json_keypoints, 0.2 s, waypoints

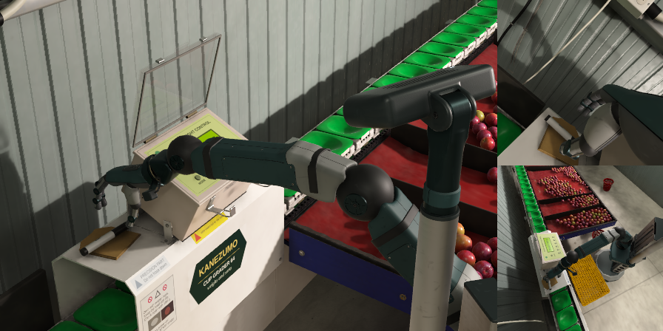R 526 603 105, 15 27 -95, 66 69 30, 63, tips 15 8 125, 21 85 125, 4 86 125. Camera -942 616 973, 87 -17 -47, -21 -98 -2
{"arm": {"points": [507.9, 570.2, 219.1, 498.5, 573.8, 92.6, 552.8, 631.2, 117.3], "thumb": [15.4, 7.5, 124.8], "index": [21.3, 85.3, 125.4], "middle": [4.1, 85.5, 125.5]}}

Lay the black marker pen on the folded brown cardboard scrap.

{"arm": {"points": [499.0, 550.5, 239.3, 494.1, 555.9, 112.5, 547.8, 613.3, 140.2], "thumb": [15.5, 7.7, 124.8], "index": [21.0, 85.5, 125.6], "middle": [4.1, 85.4, 125.7]}}
